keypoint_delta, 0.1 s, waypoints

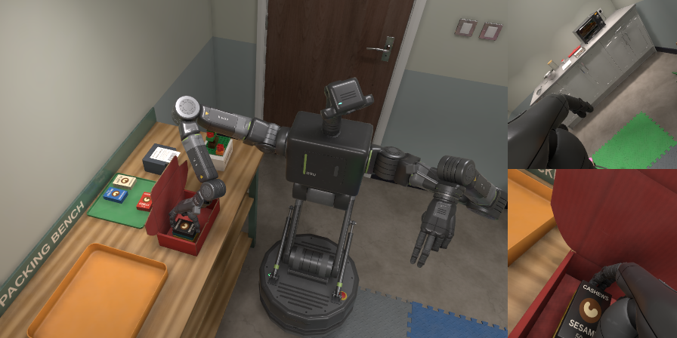R -239 1246 943, -6 98 -20, -95 0 31, 84, tips 15 -6 124, 24 92 125, 6 92 125, -10 43 56, -22 41 51. L 457 893 616, -8 98 -20, 45 21 87, 96, tips 15 12 123, 24 -106 124, 6 -106 125, -10 -40 66, -21 -39 60. Base. Camera 1311, 1 70 71, 100 -2 0

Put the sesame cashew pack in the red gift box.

R500500500508500498494500502t500496500i500506500m500506500r500499501l501499501 L500500499501499501498501502t500500500i499500500r500500500l500500500 B500500500
